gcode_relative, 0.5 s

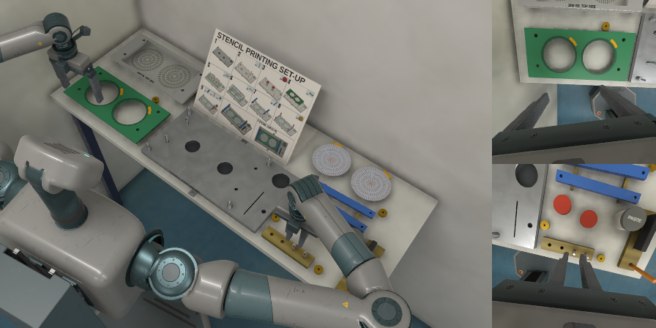R 392 -396 85, 0 1 -100, -9 -100 -1, 28. L 520 438 159, 0 0 -100, 0 -100 0, 128. Base. Camera -203 -545 1339, 50 26 -83, 46 -89 0

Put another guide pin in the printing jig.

T1 G91 G1 X-0.9 Y-0.2 Z-37.5 A-0.2 B0.6 C-0.5 S27.6
